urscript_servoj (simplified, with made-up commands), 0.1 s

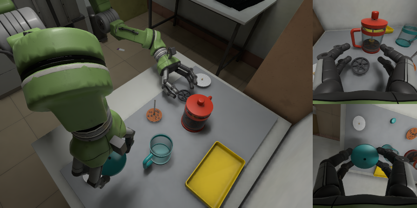R joints 3 59 44 15 70 -159 -38, 671 -231 215, 0 0 -100, -26 97 0, 55, tips 19 -35 146, 18 35 147, -18 35 146, -18 -36 147. L joints 0 -41 59 88 33 -39 77, 597 144 82, 94 -21 -27, -22 -98 0, 70, tips 18 43 146, 18 -43 146, -18 -43 147, -18 43 147. Torso joints 692. Base. Camera 825 -265 600, -39 44 -81, 71 70 4
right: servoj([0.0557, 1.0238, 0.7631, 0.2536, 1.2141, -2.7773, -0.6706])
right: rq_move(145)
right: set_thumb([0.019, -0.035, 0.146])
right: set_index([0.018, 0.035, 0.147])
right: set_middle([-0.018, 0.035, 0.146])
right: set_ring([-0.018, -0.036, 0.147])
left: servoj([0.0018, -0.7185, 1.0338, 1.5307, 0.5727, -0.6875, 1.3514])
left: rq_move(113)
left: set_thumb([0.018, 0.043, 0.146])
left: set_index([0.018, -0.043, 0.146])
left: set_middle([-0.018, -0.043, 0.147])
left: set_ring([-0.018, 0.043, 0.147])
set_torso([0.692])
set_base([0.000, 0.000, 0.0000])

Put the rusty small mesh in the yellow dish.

right: servoj([0.0558, 1.0244, 0.7623, 0.2539, 1.2139, -2.7770, -0.6708])
right: rq_move(175)
right: set_thumb([0.019, -0.028, 0.145])
right: set_index([0.017, 0.023, 0.145])
right: set_middle([-0.019, 0.023, 0.144])
right: set_ring([-0.019, -0.023, 0.145])
left: servoj([-0.0358, -0.7551, 1.1076, 1.5484, 0.6348, -0.8765, 1.3891])
left: rq_move(112)
left: set_middle([-0.018, -0.044, 0.147])
left: set_ring([-0.018, 0.044, 0.147])
